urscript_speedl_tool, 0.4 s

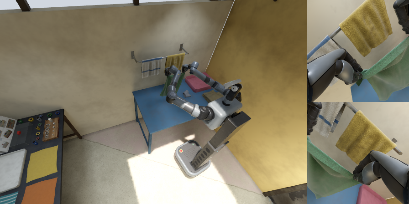R 418 994 1380, -7 98 16, -42 -18 89, 0, tips 15 38 124, 24 49 125, 6 50 126, -13 47 121. L 224 993 1307, -4 98 17, 26 17 -95, 0, tips 15 -36 123, 24 -52 125, 6 -51 125, -13 -47 121. Base. Camera 1469, 3 75 66, 100 -5 0

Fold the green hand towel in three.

speedl(in_tool([-0.001, 0.022, 0.018, 0.00, 0.01, -0.04]), a=5) # right
rq_move(255) # right
set_thumb([0.000, 0.000, 0.000]) # right
set_index([0.000, 0.000, 0.000]) # right
set_middle([0.000, 0.000, 0.000]) # right
set_ring([0.000, 0.000, 0.000]) # right
speedl(in_tool([-0.001, -0.009, 0.030, 0.00, 0.00, -0.03]), a=5) # left
rq_move(255) # left
set_thumb([0.000, 0.000, 0.000]) # left
set_index([0.000, 0.000, 0.000]) # left
set_middle([0.000, 0.000, 0.000]) # left
set_ring([0.000, 0.000, 0.000]) # left
set_base([0.000, 0.000, 0.000])
